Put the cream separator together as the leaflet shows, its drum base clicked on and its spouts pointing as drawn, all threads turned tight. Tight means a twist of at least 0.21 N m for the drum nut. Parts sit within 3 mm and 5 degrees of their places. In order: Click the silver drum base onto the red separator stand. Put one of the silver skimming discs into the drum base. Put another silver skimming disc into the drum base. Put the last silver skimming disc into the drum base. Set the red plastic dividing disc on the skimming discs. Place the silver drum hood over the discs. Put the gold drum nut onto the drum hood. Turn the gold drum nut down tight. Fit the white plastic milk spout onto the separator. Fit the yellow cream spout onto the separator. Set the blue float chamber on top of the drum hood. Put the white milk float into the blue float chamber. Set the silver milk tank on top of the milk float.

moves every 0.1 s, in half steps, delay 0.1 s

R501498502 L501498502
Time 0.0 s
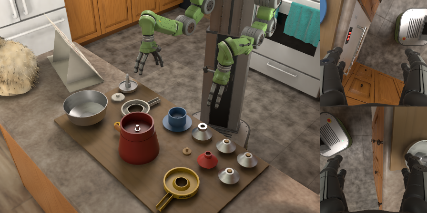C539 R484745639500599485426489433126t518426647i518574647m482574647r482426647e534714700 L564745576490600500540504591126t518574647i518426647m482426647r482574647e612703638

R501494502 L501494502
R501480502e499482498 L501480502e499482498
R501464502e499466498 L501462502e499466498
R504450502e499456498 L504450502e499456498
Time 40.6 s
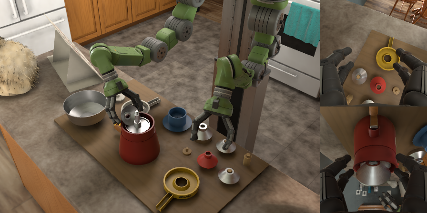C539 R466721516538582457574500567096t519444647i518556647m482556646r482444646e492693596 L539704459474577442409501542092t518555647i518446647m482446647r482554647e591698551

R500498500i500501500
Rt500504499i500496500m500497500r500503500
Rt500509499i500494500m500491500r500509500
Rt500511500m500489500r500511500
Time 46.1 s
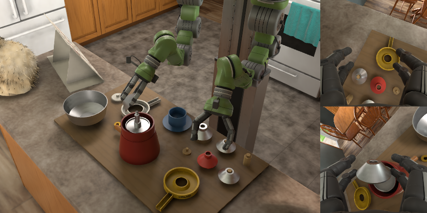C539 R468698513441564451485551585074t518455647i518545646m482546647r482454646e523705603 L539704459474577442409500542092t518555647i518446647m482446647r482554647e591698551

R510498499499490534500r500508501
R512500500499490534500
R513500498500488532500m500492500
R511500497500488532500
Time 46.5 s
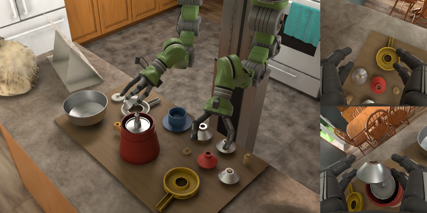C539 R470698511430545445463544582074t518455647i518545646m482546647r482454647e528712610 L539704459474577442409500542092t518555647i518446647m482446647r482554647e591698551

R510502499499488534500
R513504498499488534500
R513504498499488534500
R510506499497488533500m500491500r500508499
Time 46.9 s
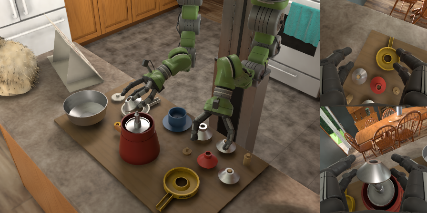C539 R472698510426527438446532578074t518455647i518545646m482546647r482454647e531717618 L539704459474577442409500542092t518555647i518446647m482446647r482554647e591698551

R510506499499488534500
R513508498500490532500r500509499
R513508498500490532500
R513510498499488534500
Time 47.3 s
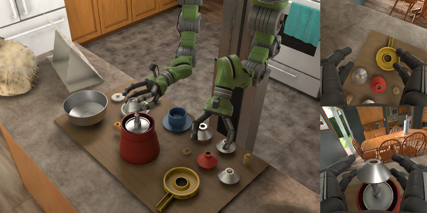C539 R475699509427508432434517573074t518455647i518545646m482546647r482454647e532721624 L539704459474577442409501542092t518555647i518446647m482446647r482554647e591698551

R510510499499488534500
R510510499499490527500
R507508499500492521500
R504504500500496512500
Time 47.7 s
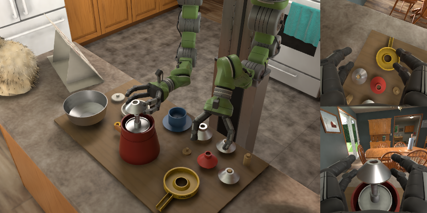C539 R477701508432493427426502568074t519455647i518545646m482546647r482454647e532723628 L539704459474577442409500542092t518555647i518446647m482446647r482554647e591698551

R502500501500498504500
R501498503
hold
hold
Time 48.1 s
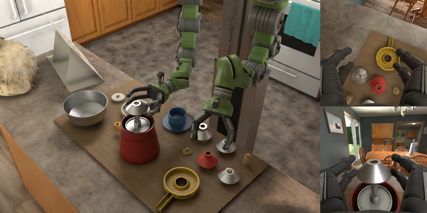C539 R477701507435490425425498566074t518455647i518545646m482546647r482454647e532724629 L539704459474577442409501542092t518555647i518446647m482446647r482554647e591698551

R500504504
R500512504501500498500
R500518504505500496500m500490500
R500522504505500496500
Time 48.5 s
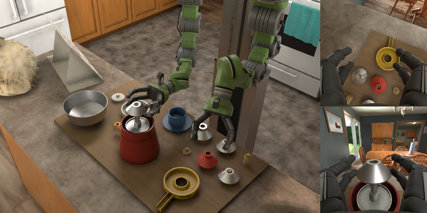C539 R477703508435491425425498566074t518455647i518545646m482546647r482454647e532724629 L539704459474577442409501542092t518555647i518446647m482446647r482554647e591698551

R501522503
R501522503501500498500r500509499
R501518503
R501516503m500490499
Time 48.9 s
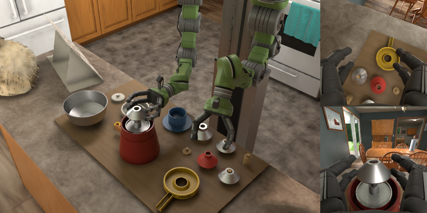C539 R477709508434494425425498566074t518455647i518545646m482545647r482454646e533725630 L539704459474577442409501542092t518555647i518446647m482446647r482554647e591698551

R499514502r500510500
R501514503
R501516503
R501514503
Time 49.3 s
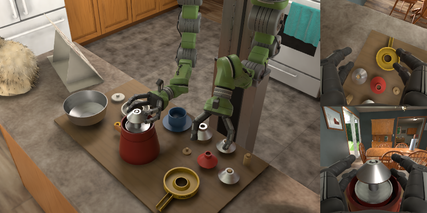C539 R477712508434494425425498566074t518455647i518545646m482545647r482454646e533725630 L539704459474577442409501542092t518555647i518446647m482446647r482554647e591698551

R501512503
R501512503
R501508503r500511500
R501504503t500497500i500503500m500494500r500508500
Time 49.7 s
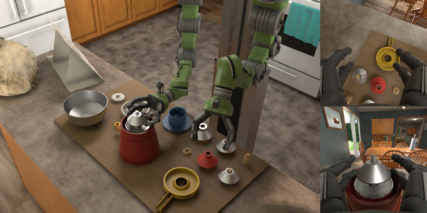C539 R477715508434494425425498566074t518455647i518545646m482545647r482454646e533726631 L539704459474577442409501542092t518555647i518446647m482446647r482554647e591698551

Rt500493500i500507500m500499500r500503501
Rm500500501r500502501
Rm500501501r500501501
Rm500501500r500500501
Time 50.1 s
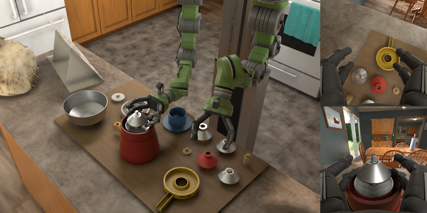C539 R477716508434494425425498566087t519448647i518551646m482547647r482454647e533726631 L539704459474577442409501542092t518555647i518446647m482446647r482554647e591698551

Rm500502500r500499500
Rr500498499
Rm500503500r500496499
Rm500503499r500495499
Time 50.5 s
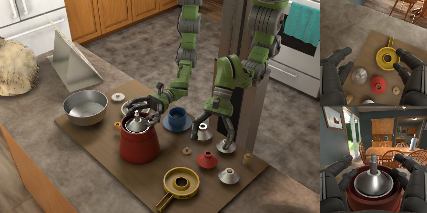C539 R477716508434494425425498566088t519448647i518552646m482549647r482452647e533726631 L539704459474577442409501542092t518555647i518446647m482446647r482554647e591698551

hold
Rm500502500
hold
Rm500501500
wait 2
R501488503 L491504516500496500500
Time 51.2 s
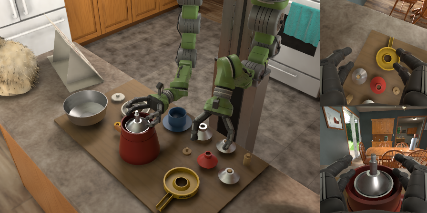C539 R477716508434494425425498566088t519448647i518552646m482552647r482448646e533726631 L539704459474577442409501542092t518555647i518446647m482446647r482554647e591698551

R501472503 L484510532502492501500
R501456503 L487518552503488499500
R498444508502502497500t500503500i500496500m500497500r500503500 L496524569503484499500
R484436523509506489500t500509500i500491500m500491500r500509500 L512532580503480499500
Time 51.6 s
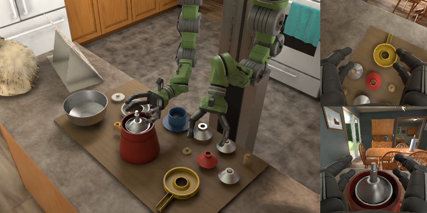C539 R477707508434495425425499566087t519448647i518551646m482552646r482448646e532724630 L537708469479578441406500533092t518555647i518446647m482446647r482554647e592700557

R470434541515510481500t500512500i500487500m500488500r500512500 L527538586505478498500
R458448559518512476500i500487500m500488500r500512500 L540542587505476498500
R448468572519512474500t500506500i500488500m500488500r500512500 L549544583505476498500
R443482576519512474500t500504500i500494500m500489500r500511500 L554546574505476498500
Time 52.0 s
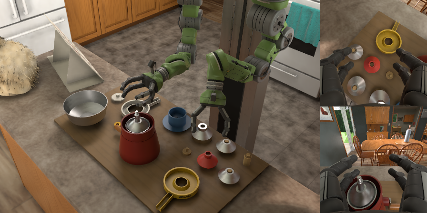C539 R469697518429513430430502571063t518459647i518539646m482540646r482460646e532719630 L543716486488579440402500518092t518555647i518446647m482446647r482554647e600702567

R440488577519514474500t500506500i500495500m500495500r500505500 L558550568505476498500
R440494577522514473500i500496500m500495500r500504500 L563554559505476498500
R441498575521512475500t500505500r500502500 L564554550505478498500
R441500575519512474500t500501500i500499500m500499500r500501500 L553552537505480498500
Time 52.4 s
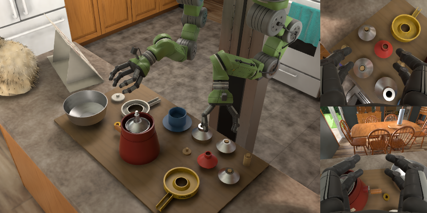C539 R456696535429537440437503578051t518465647i518533646m482532647r482468647e530714631 L556727500499581442400499501092t518555647i518446647m482446647r482554647e614704577

R440502577519514474500t500504499i500495499m500494499r500506499 L540548523505484498500
R439506576522514473500t500502500i500499500m500499500r500501500 L525540512503490499500
R439508576522514473500t500503500i500496500m500496500r500504500 L514530503
R440508574519514474500i500501501m500502501r500498501 L506516501500498500500
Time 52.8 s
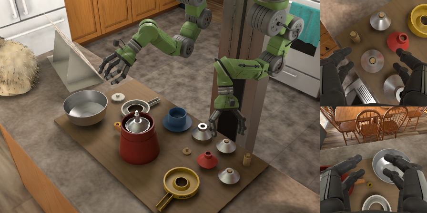C539 R443698552433558454445503583045t518469646i518530646m482529646r482471646e525708628 L564737504505583444400500491092t518555647i518446647m482446647r482554647e621706582

R444510570518514476500m500502500e445490471 Le484554488
R454508561516512479500r500498500
R462506547513508485500i500501500 L500500500
R473506535508504491500 Le482552487
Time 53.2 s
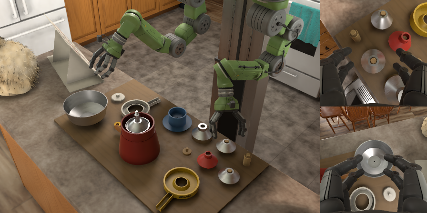C539 R430701567442575469453500588044t518470647i518530647m482530646r482470647e513703624 L564738504505583444400500491092t518555647i518446647m482446647r482554647e622706583

R482502527504502498500
R494500515
hold
hold
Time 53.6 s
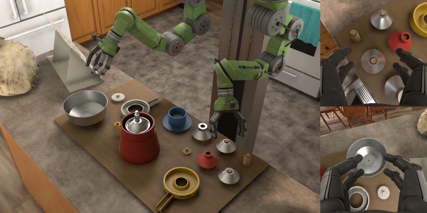C539 R428701571443576470454500589045t518470646i518531647m482531646r482470647e512702624 L565738504505583444400500491092t518555647i518446647m482446647r482554647e622706583

hold
hold
hold
R502500501 L502500501
hold
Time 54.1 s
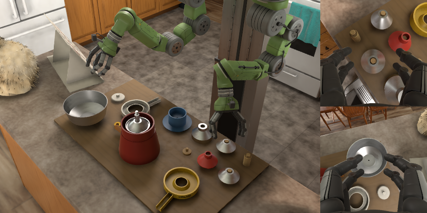C539 R428702570443576471454499589045t518470646i518531647m482531646r482470647e512702624 L564738504505583444400500491092t518555647i518446647m482446647r482554647e622706583

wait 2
L502514497
R502498501 L502530492501500498500
L503538490
L503540490
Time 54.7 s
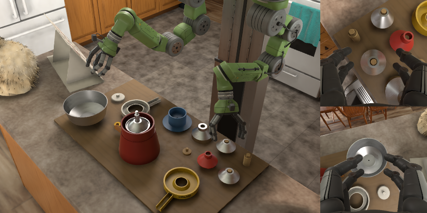C539 R428702570442576471454499589045t518470646i518531647m482531646r482470647e512702624 L565743502506583444400501491092t518555647i518446647m482446647r482554647e621708583

L502534492
L501528498t500495500i500502500m500501500r500497500
L502520501t500493500i500505500m500504500r500495500
L502510501
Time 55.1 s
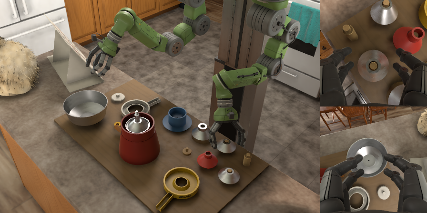C539 R427702570443576471454499589045t518470647i518531647m482531646r482470647e512702624 L565750501506583444400501490092t518554647i518446647m482446647r482554647e621710583

L503504502t500497500i500505500r500495500
Li500505500m500504500r500495500
Lm500504500
Lt500499500i500503500
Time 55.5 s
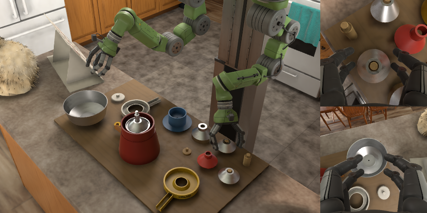C539 R428702570443576471454499589045t518470646i518531647m482531646r482470647e512702624 L565751501506583444400501491079t518548647i518453647m482451647r482547647e621710584

Lt500497500m500503500
Lt500499500i500505500m500504500r500495500
L502498501t500499500i500505500m500505500r500494500
L502488501t500498500i500506500m500506500r500492500
L501474503e495500497
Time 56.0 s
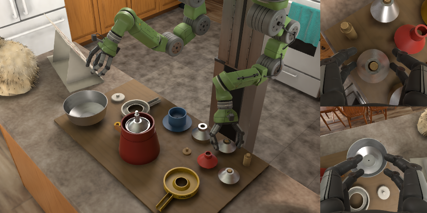C539 R428702570443576471454499589045t518470646i518531647m482531646r482470647e512702624 L565750501506583444400501491071t518546647i518459647m482453647r482545647e621710584

Re500500500 L501458503500502500500t500499500i500496500m500502500r500501500e492508493
L495442502500506500500r500501500
L478430502500514500500
L460424502500522500500m500503500r500499500
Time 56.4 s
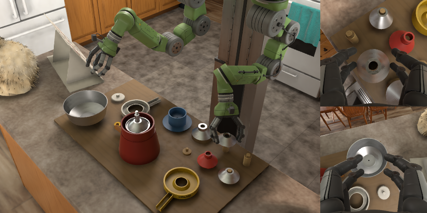C539 R428701570442576471454499589045t518470646i518531647m482531646r482470647e512702624 L562738501503583444400500496073t518545647i518456647m482453647r482547647e619710582

L441424503500526500500m500503499
L426428504500528500500r500498500
L419432505500530500500m500503499
L416436505502530501500m500503500r500497500
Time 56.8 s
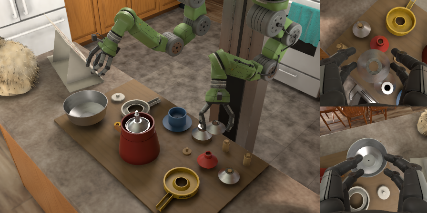C539 R428702570442576471454499589045t518470646i518531647m482531646r482470647e512702624 L547723502491583445402501517074t518545647i518455647m482454646r482547647e610706574

L415440504502528501500
L412444505499528502500
L412448505499530502500m500504500r500496500
L409450506501530503500
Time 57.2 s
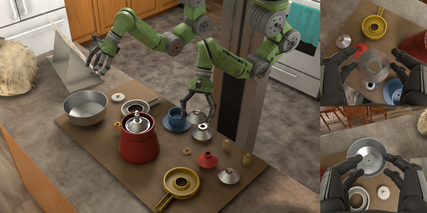C539 R427702570442576471454499589045t518470646i518531647m482531646r482470647e512702624 L529712502481583448407501536074t518545647i518455647m482454646r482547647e600702567

L407454505501530503500
L403458505499530502500
L401462504499530502500r500495500
L401468504501530503500m500504501
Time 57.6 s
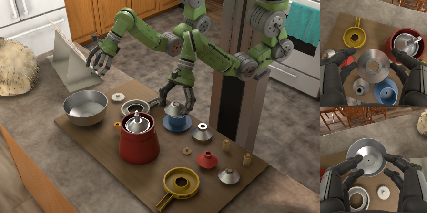C539 R428702570442576471454499589045t518470647i518531647m482531646r482470647e512702624 L508702503470583453417501555074t518545647i518455647m482454646r482547647e585695560

L401476504501530503500
L401486504501530503500
L406504504499528502500r500495499
L416520503499526502500m500505500
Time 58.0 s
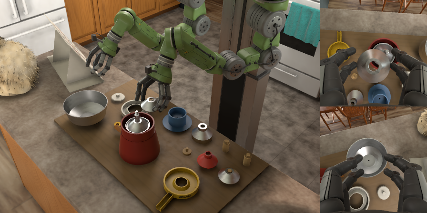C539 R427702570442576471454499589045t518470646i518531647m482531646r482470647e512702624 L483698504460584462433501574074t518545647i518455647m482454647r482546647e567689553

L443536502500520504500r500494500
L470544499500514504500r500495500
L491540500501508503500
L500526500r500494500
